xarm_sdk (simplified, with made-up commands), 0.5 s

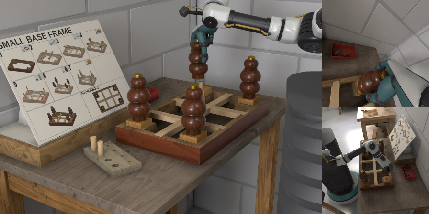R 435 -602 185, -1 0 -100, 50 -87 0, 59, tips 15 7 124, 24 82 125, 6 79 125, -10 42 56, -22 41 51. Base. Camera 179 949 566, 23 -91 -34, -97 -24 -1
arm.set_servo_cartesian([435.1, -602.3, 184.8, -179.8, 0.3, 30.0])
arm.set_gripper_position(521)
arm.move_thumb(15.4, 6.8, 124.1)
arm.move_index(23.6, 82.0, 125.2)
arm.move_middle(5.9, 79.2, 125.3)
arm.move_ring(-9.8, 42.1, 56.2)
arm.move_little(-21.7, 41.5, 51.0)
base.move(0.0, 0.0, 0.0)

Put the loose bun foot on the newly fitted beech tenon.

arm.set_servo_cartesian([430.3, -627.0, 171.4, -180.0, 0.2, 29.9])
arm.set_gripper_position(389)
arm.move_thumb(16.2, 26.7, 122.3)
arm.move_index(22.6, 71.3, 124.2)
arm.move_middle(5.9, 68.9, 122.3)
arm.move_ring(-9.9, 42.3, 55.9)
arm.move_little(-21.4, 41.5, 51.0)
base.move(-0.1, 0.0, 0.0)
